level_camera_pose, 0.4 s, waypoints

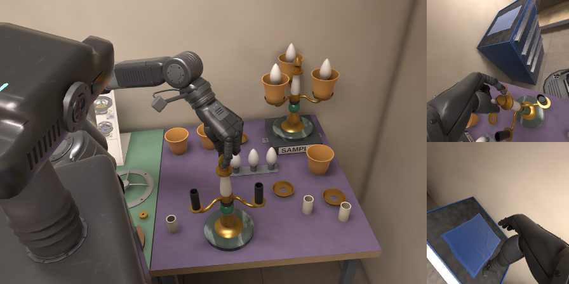R 307 300 -105, 0 100 0, 93 0 37, 96, tips 15 -12 123, 21 106 124, 4 106 125, -13 107 122, -28 104 102. L -20 542 615, 0 100 0, -79 0 62, 5, tips -2 -33 125, 32 -61 126, 6 -45 70, -10 -42 61, -21 -40 55. Base. Camera 811, -5 62 78, 100 8 0
R577575224500600500593500537096t500500500i500500500m500500500r500500500l500500500 L495635404500600500421500562005t500500500i500500500m500500500r500500500l500500500 B500500500

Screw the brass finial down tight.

L495635404500600500421500562018t519508499i483492500m500500499r500500499
